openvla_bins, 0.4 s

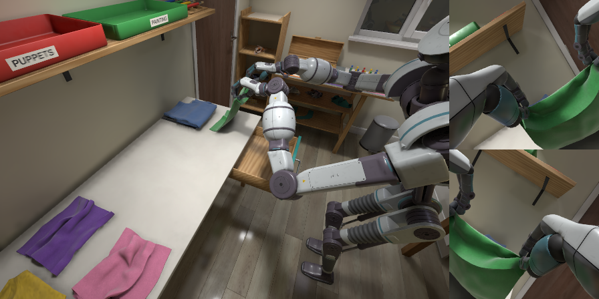R 158 -419 1296, -57 51 64, -79 -57 -24, 1, tips 21 51 151, 28 72 155, 6 72 155. L 73 -292 1154, -48 38 79, 67 74 6, 0, tips 21 -52 151, 28 -73 154, 7 -69 153. Base. Camera 1649, 4 -73 -68

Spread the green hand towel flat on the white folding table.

120 101 94 136 109 150 0 128 128 128 128 128 128 128 128 128 119 102 93 144 112 146 0 128 128 128 128 129 127 128 128 128 128 128 128
